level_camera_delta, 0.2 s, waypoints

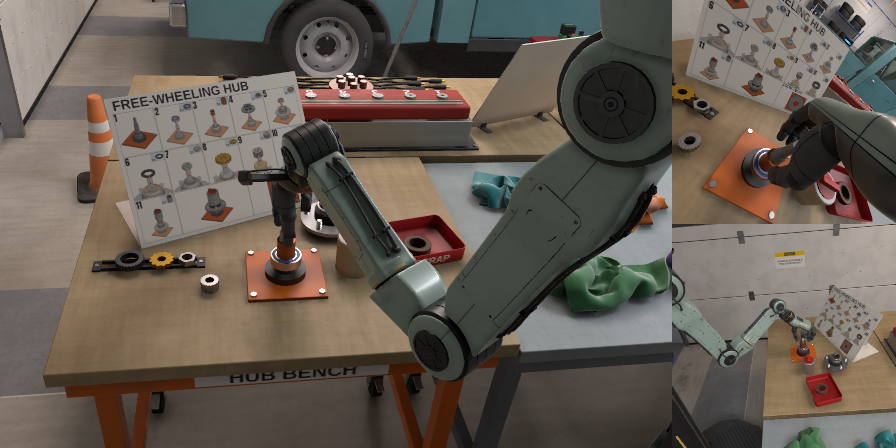R -48 660 957, 0 100 0, -15 0 99, 47, tips 20 22 149, 31 88 150, 9 88 150, -14 50 74. Camera 774, 4 56 83, 100 -7 0

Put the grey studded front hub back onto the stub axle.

R506435512500501499528t500486500i500514500m500515500r500498505
